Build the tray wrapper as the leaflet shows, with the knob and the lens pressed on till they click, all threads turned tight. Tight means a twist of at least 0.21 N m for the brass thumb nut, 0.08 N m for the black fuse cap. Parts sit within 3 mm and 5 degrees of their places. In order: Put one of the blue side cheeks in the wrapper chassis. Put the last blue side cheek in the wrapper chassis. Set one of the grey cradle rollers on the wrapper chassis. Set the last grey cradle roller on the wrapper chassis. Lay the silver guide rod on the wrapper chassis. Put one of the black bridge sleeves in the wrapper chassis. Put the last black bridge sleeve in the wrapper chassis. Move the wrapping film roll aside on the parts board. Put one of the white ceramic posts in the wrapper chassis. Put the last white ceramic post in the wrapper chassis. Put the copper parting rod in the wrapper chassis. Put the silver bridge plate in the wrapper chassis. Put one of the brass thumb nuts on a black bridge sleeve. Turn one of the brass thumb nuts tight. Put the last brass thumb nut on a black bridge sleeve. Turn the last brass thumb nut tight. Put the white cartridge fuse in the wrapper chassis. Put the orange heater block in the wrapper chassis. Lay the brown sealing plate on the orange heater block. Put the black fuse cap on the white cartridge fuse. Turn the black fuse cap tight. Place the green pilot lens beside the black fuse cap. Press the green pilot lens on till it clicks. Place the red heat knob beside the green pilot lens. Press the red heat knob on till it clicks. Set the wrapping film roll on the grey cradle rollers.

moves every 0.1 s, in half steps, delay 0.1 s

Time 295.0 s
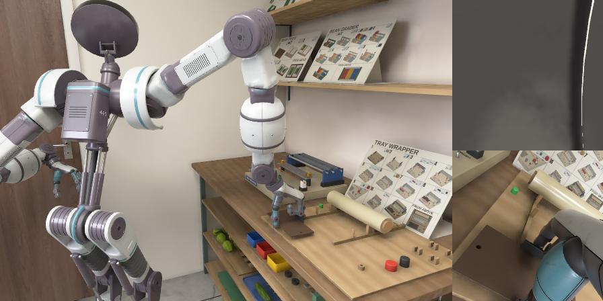C514 R555636528500600500596500529056t521505653i521609654m509554584e516474486 L306637620516589457402519503093t521499653i530385654m506385654e249598541

R500486500
R500474502m500501497
R502462504500500498500
R514450509500500496500
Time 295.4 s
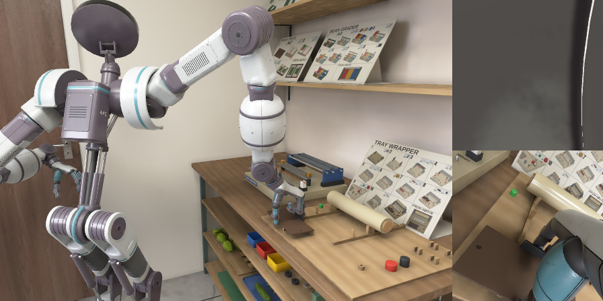C514 R555633528500600500596500529056t521505653i521609654m509554580e514471486 L307637620516589457402519503093t521499653i530385654m506385654e249598541

R527442517502500492500
R540440534505500488500
R551440549505498484500
R557442565505498478500e501488514
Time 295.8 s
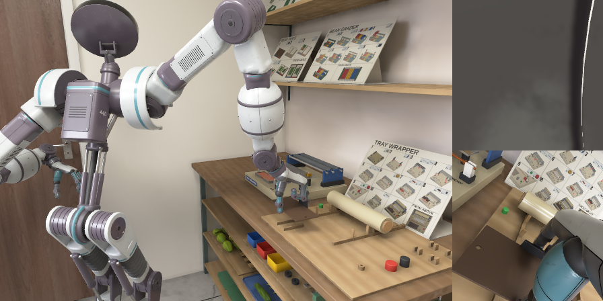C514 R560621532506600502595494529056t521505653i521609654m509555579e509464486 L306637620516589457402519503093t521499653i530385654m506385654e249598541

R556448579507500476500e513500517
R549458593509498476500e525512519
R543466600507498478500e533522524
R534474608505498482500e540526530
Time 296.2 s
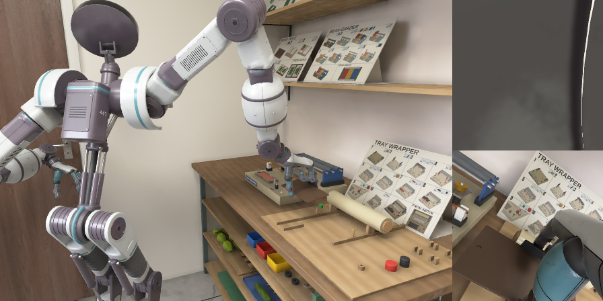C514 R573610549521597506593478530056t521505653i521609654m509555579e512463490 L306637620516589457402519503093t521499653i530385654m506385654e249598541

R528476614505500488500e544526536
R518478617504500492500e544524540
R510480619502498496500e542526544
R500484620e544530544
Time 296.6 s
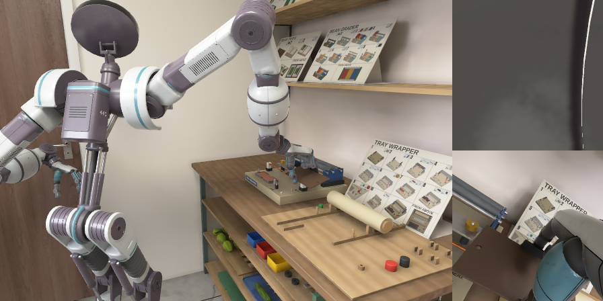C514 R580605573530595509590468529057t521505653i521609654m509555579e521467498 L307637620516589457402519503093t521499653i530385654m506385654e249598541

R492486620500498498500e544538542
R482492617e546548541
R472498615
R462502612502498498500
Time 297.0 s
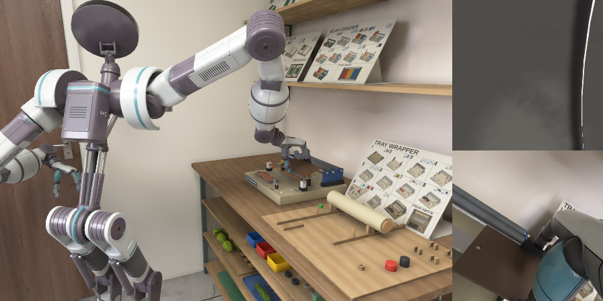C514 R578602599531595509590468530057t521505653i521609654m509555579e530475508 L306637620516589457402519503093t521499653i530385654m506385654e249598541

R452508610502498500500
R444512603500498504500
R439516593495498510500
R434522579493498520500
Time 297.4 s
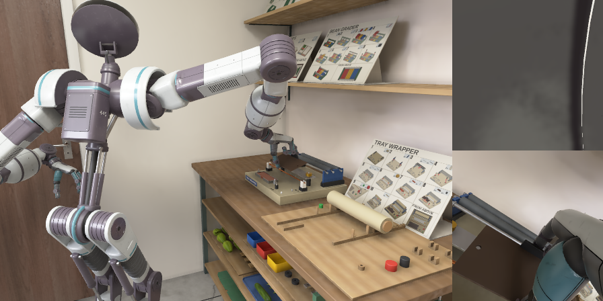C514 R568604623529595509590469531057t521505653i521609654m509555579e541493516 L306637620516589457402519503093t521499653i530385654m506385654e249598541

R432528564493498528500
R439536545490498530500
R450544527491500528500t503532497m500501499
R467544516493500520500
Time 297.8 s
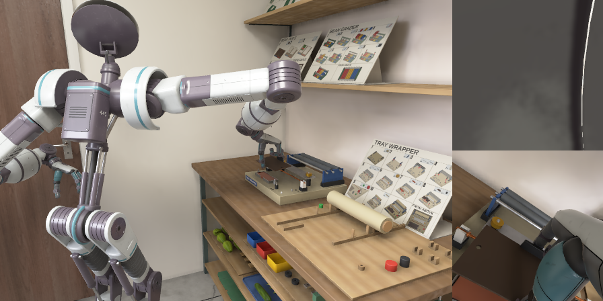C514 R554611637511599503593488534057t521505653i521609654m509555579e546511524 L306637620516589457402519503093t521499653i530385654m506385654e249598541

R479540509497498512500
R492528504500500506500
R498518500500500502500
R500508498
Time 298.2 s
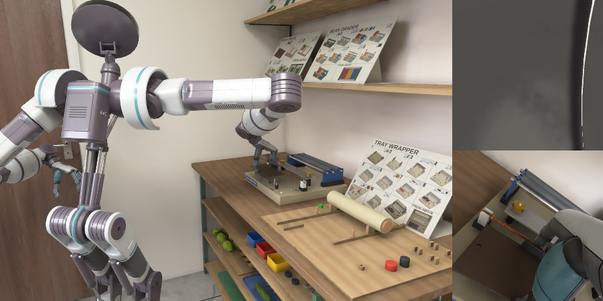C514 R548620639501600500594499534057t522505653i521609654m509556578e548519527 L307637620516589457402519503093t521499653i530385654m506385654e249598541

hold
hold
hold
R500502500
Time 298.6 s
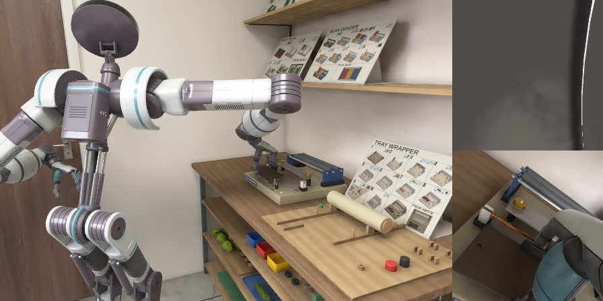C514 R548621639501600500594499534057t522505653i521609654m509556578e548519527 L306637620516589457402519503093t521499653i530385654m506385654e249598541

R498508500t500531498
R498510498500498500500
R500510498
R500508500
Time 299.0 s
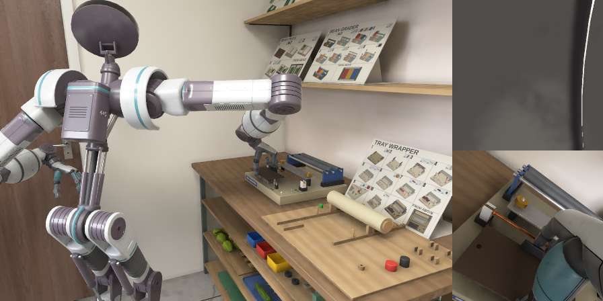C514 R548623639501600499594499535057t521505653i521609654m509556578e548520528 L306637620516589457402519503093t521499653i530385654m506385654e249598541

R498510500
R500510500
R500510500
R500508500
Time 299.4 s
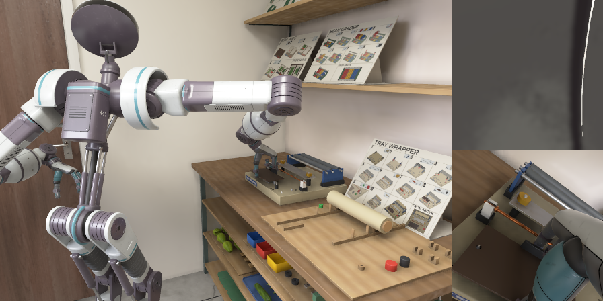C514 R548625639501600499594500535057t521505653i521609654m509556578e548521528 L306637620516589457402519503093t521499653i530385654m506385654e249598541

R500506500
hold
R500502500
hold
hold
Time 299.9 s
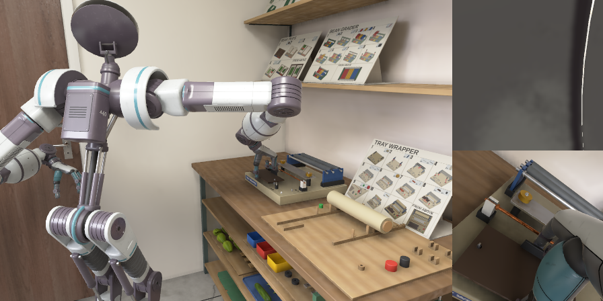C514 R548626639501600499594500535057t521505653i521609654m509556578e548522528 L306637620517589457402520503093t521499653i530385654m506385654e249598541

R500498500
hold
R500500500
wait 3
Rt501516500i502484500
Rt500501500i500500501
Rt500499500i500501500
hold
R500502500t500499500i500500499
hold
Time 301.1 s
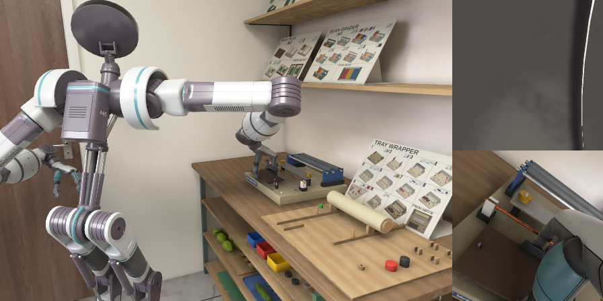C514 R548626639501600500594499535060t521503653i521611654m509556578e548522528 L306637620517589457402520503093t521499653i530385654m506385654e249598541

Rt500496500i500505500m500500501
Rt500495500i500507501m500499506
Rt500496500i500505501m500500507
Rt501500500i500501500m500500507
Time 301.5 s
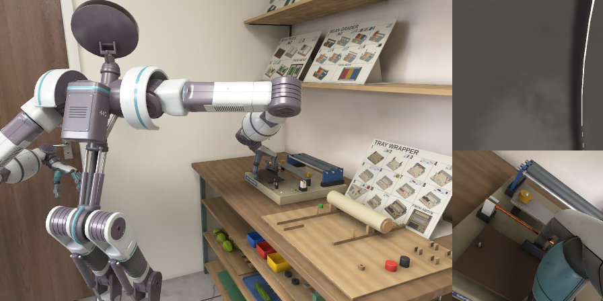C514 R548627639501600500594499535066t521499653i521616654m509556580e548522528 L306637620516589457402519503093t521499653i530385654m506385654e249598541

R500496500t500502500i500498500m500500507
R500490500m500499506
R500478500m500499505
R500466500m500499503
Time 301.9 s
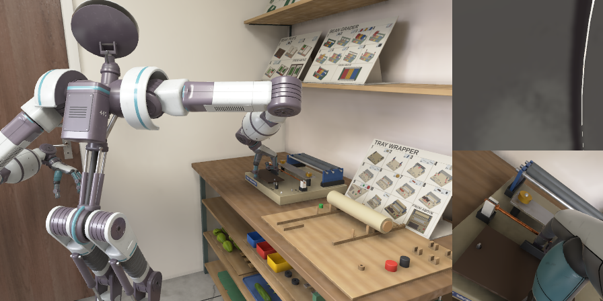C514 R548626639501600500594499535066t521500653i521616655m509555590e548521528 L306637620516589457402519503093t521499653i530385654m506385654e249598541

R500460500
R500458500
R500462500
R500472500
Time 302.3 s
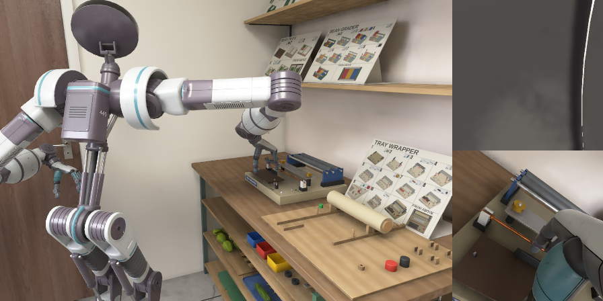C514 R548618639501600500594499535065t521500653i521616655m509554592e548516526 L306637620516589457402520503093t521499653i530385654m506385654e249598541

R500486500
R500494500
hold
hold
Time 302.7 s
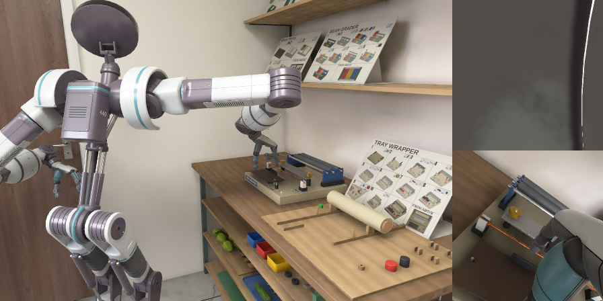C514 R548613639501600500594499535065t521500653i521616655m509554592e547514526 L306637620516589457402520503093t521499653i530385654m506385654e249598541

hold
Rt500499500i501501500m500500501
Rt500497500i504504500m499502514
Rt500492500i507509500m498512538
Rt500489499i508508500m499547556
Rt500490499i508509499m501571546
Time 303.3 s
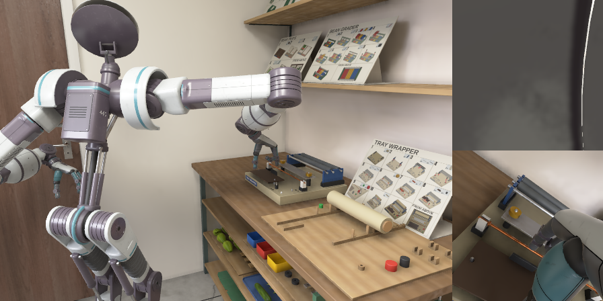C514 R548613639501600500594499535076t521494653i526623655m507559620e547514526 L306637620516589457402519503093t521499653i530385654m506385654e249598541

Ri506505499m502554524
Rm502531502
Rm501513499
hold
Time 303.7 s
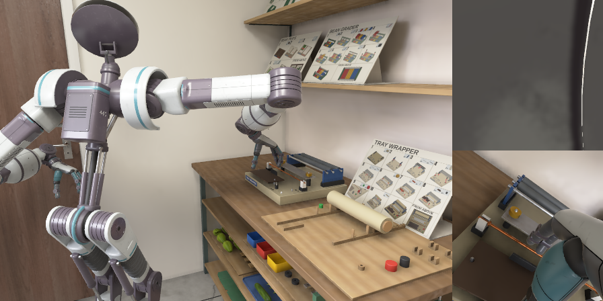C514 R548613639501600500594499535119t521487652i533629654m509623655e547514526 L306637620516589457402519503093t521499653i530385654m506385654e249598541

hold
R508496496500502498500
R517492491t500506502i500496501m500498500
R531486480502502494500t500510502i500493501m500495500
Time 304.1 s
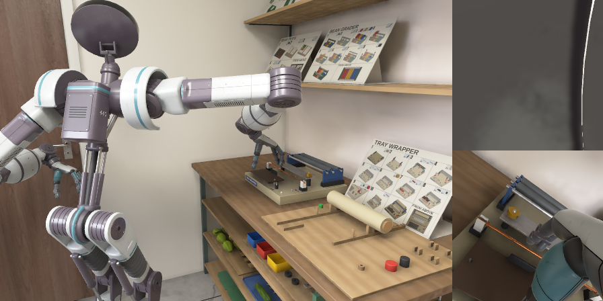C514 R549613638502600500594499534119t521486652i534629654m509630655e547514525 L306637620516589457402519503093t521499653i530385654m506385654e249598541

R548482467503504490500t500512501i500490501m500492500
R567480450505508488500t500512500i500490500m500490500
R579478438505510486500t500509500i500490500m500489500
R582478426505510482500t500509500i500490500m500489500
